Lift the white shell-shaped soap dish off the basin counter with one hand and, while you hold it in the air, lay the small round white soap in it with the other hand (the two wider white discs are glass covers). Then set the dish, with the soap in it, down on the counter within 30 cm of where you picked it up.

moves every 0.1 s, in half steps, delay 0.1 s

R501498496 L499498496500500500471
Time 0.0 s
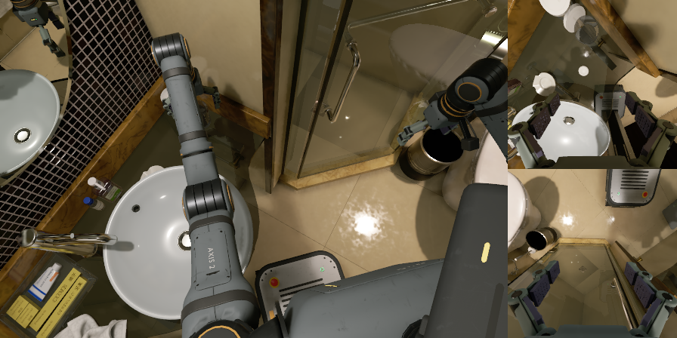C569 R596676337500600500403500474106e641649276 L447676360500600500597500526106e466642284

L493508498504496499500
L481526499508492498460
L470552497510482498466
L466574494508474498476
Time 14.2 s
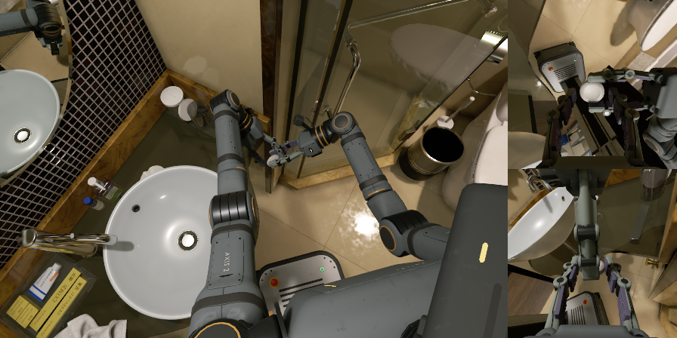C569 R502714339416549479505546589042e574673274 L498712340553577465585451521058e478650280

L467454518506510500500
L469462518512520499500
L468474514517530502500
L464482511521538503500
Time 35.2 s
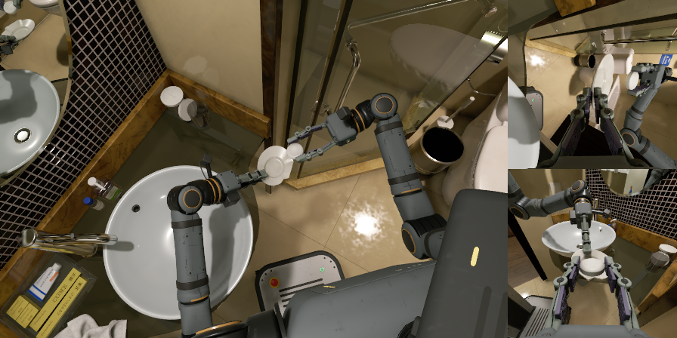C569 R516679331410526464463500593042e588677273 L490691316572555542548416527005e460677213

hold
R485508491
R468518485499502502500
R451528477497502505500
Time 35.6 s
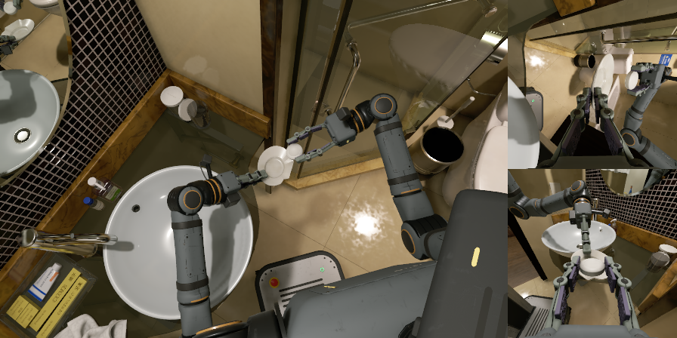C569 R515680330410525464463500593042e586677272 L490691316572555543548416526005e460677212

R444530475498502507500
R453532477498500507500
R465532482
R479526489
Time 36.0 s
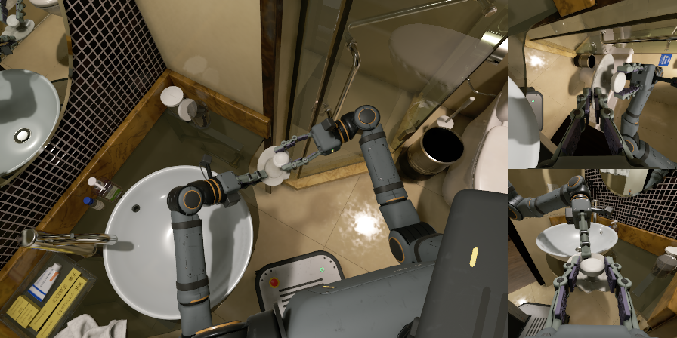C569 R507685326409522464464500593042e580678269 L490691316572555543548416526005e460677212

R486520493
R490516494
R490514494
hold
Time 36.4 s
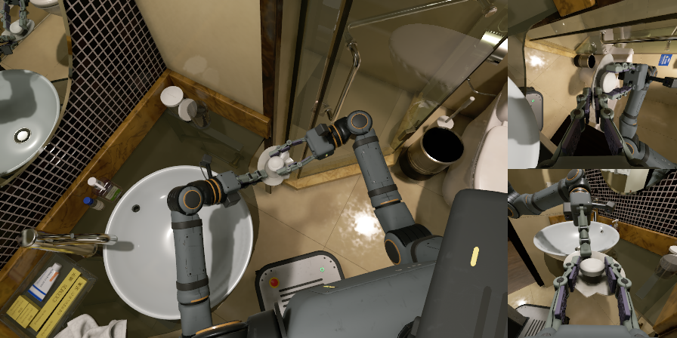C569 R504689325409521464463501593042e578678267 L490691316572555543548416526005e460677212

hold
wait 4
R504498499
hold
hold
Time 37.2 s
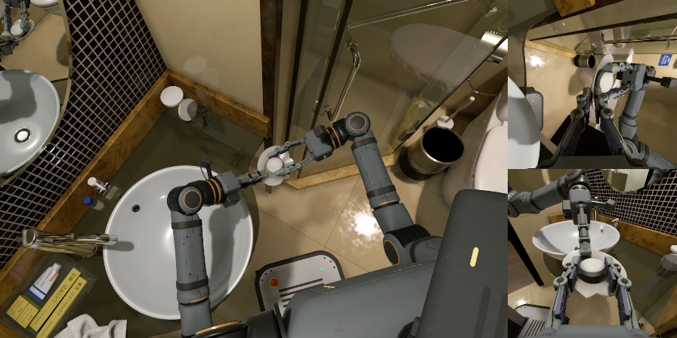C569 R503690325409521464464501593042e577678267 L490691316572555543548416526005e460677212

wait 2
R500498498500500502510
R501496498499500502508
R508486500500500500500
R520474505
